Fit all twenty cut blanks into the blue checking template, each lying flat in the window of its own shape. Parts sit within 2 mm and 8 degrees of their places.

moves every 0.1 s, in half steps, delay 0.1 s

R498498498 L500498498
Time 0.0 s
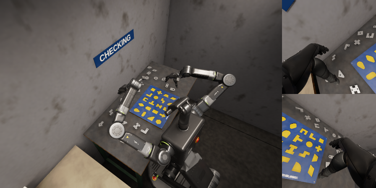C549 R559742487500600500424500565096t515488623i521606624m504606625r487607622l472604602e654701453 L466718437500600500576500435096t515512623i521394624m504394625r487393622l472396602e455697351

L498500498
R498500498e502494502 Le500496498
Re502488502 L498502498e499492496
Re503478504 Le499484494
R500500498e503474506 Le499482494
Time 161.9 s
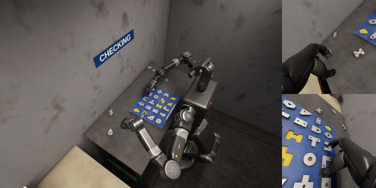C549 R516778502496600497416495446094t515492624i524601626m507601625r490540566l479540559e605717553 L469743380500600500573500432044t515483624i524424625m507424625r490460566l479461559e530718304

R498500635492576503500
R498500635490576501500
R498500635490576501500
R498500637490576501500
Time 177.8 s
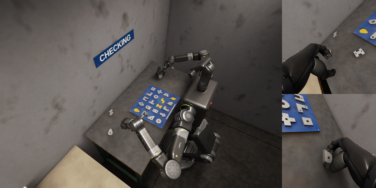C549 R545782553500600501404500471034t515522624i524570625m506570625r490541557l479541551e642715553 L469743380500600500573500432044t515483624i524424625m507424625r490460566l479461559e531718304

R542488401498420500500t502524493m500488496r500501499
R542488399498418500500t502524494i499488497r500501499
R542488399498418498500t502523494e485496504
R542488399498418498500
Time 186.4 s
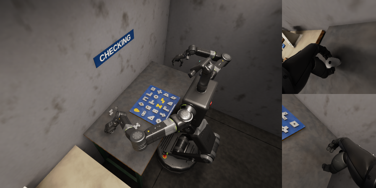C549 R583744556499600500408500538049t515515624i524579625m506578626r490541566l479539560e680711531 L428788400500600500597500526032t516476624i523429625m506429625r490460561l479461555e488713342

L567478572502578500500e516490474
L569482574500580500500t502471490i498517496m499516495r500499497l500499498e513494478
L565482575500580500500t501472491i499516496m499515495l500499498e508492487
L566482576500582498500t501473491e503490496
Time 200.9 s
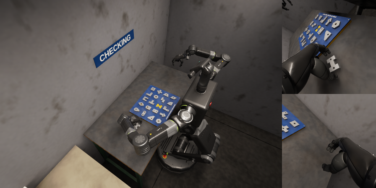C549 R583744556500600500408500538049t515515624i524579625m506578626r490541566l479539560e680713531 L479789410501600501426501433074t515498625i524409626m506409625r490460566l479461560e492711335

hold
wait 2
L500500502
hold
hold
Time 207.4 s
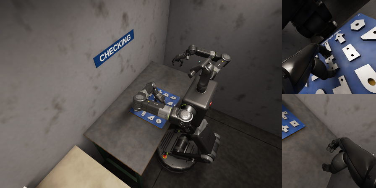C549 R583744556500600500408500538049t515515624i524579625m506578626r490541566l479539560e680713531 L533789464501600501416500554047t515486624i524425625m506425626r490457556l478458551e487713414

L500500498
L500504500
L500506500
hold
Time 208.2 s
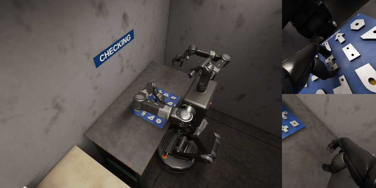C549 R583744556500600500408500538049t515515624i524579625m506578626r490541566l479539560e680713531 L534789464501600500416500555047t515486624i524425625m506425626r490457556l478458551e487714414

Le497490494
L498492498
hold
hold
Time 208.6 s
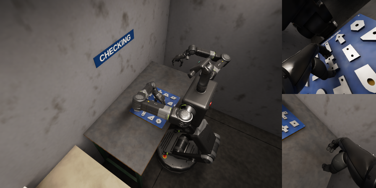C549 R583744556500600500408500538049t515515624i524579625m506578626r490541566l479539560e680713531 L533788464501600501416500554047t515486624i524425625m506425626r490457556l478458551e487712414

hold
L500500498502502498500
L500502498504504499500
L500506498
L500508500
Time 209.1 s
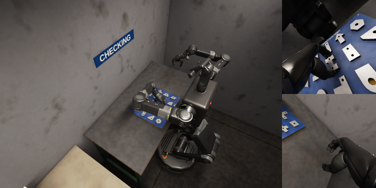C549 R583744556500600500408500538049t515515624i524579625m506578626r490541566l479539560e680713531 L534789464502600503417500555047t515486624i524425625m506425626r490457556l478458551e487713413

hold
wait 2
L498500498t500482498i500508499m500509498
Lt500494500i500503500m500503500
Lt500501500i500499500m500499500
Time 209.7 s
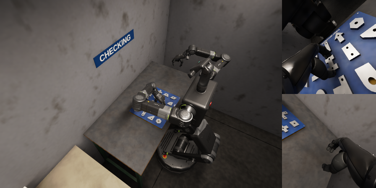C549 R583744556500600500408500538049t515515624i524579625m506578626r490541566l479539560e680713531 L534790464502600503417500555047t515487625i524425625m506425626r490457556l478458551e487714414

L500494498t500501500m500499500
L500482498t500501500i500498500m500498500
L498470498500498500500t500502500i500498500m500498500
L488460498496490501500t500505500i500493500m500493500r500501501l500501501
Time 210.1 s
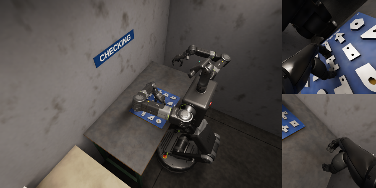C549 R583744556500600500408500538049t515515624i524579625m506578626r490541566l479539560e680713531 L534787464502600503416500555052t515489625i524423626m506423626r490457556l478458551e487713413

L474458500494478503500t500504500i500493500m500492500r500501502e496470487
L451464505496460503500t500502500r500502506l501502505e488472466
L430472507498444502500t500499500r500501504l500501503e483476447
L414470507500430500500r500502507l501501506e479482431
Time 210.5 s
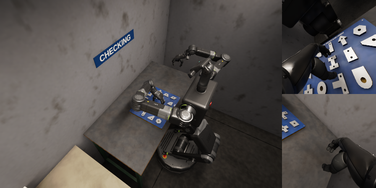C549 R583744556500600500408500538049t515515624i524579625m506578626r490541566l479539560e680713531 L526780465500600500406500534062t515492625i524416626m506415626r490459560l479460555e484708407

L410462506500426500500r500501505e482480427
L408454508500424500500l501501504e486478427
L410452508500424500500r500500502l500500502e490474436
L410450508500426500500e494476439
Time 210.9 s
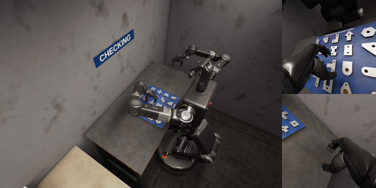C549 R583744556500600500408500538049t515515624i524579625m506578626r490541566l479539560e680713531 L508772467500600500401500485061t515491625i524416626m506415626r490460565l479461559e481703393

L412452506500426500500e496476443
L410452508500426500500e501472450
L410452508500426500500e504466454
L416456507502432500500e505468462
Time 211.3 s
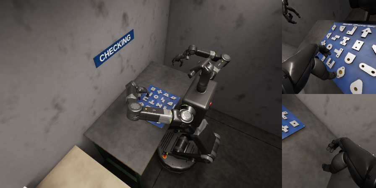C549 R583744556500600500408500538049t515515624i524579625m506578626r490541566l479539560e680713531 L494765469500600499417500445061t515491625i524416626m506415626r490460566l479461559e481700385

L429460505502440500500
L449470503500456500500
L466480501500472500500
L484492500500486502500
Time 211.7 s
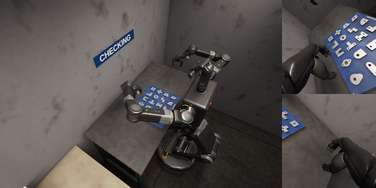C549 R583744556500600500408500538049t515515624i524579625m506578626r490541566l479539560e680713531 L481758470501600500442500419061t515491625i524416626m506415626r490460566l479461559e481695379

L492496499
hold
hold
hold
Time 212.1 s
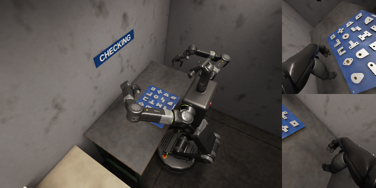C549 R583744556500600500408500538049t515515624i524579625m506578626r490541566l479539560e680713531 L480757471500600500445500416061t515491625i524416626m506415626r490460566l479461559e482694379

hold
hold
hold
hold
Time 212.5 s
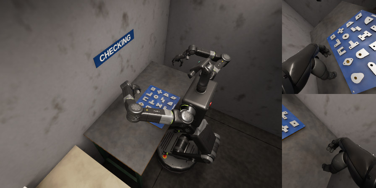C549 R583744556500600500408500538049t515515624i524579625m506578626r490541566l479539560e680713531 L480757471500600500445500416061t515491625i524416626m506415626r490460566l479461559e482694379

hold
hold
hold
hold
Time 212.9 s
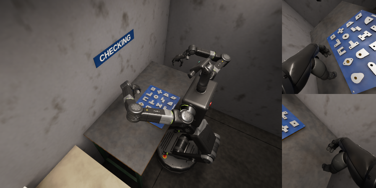C549 R583744556500600500408500538049t515515624i524579625m506578626r490541566l479539560e680713531 L480757471500600500445500416061t515491625i524416626m506415626r490460566l479461559e482694379

done
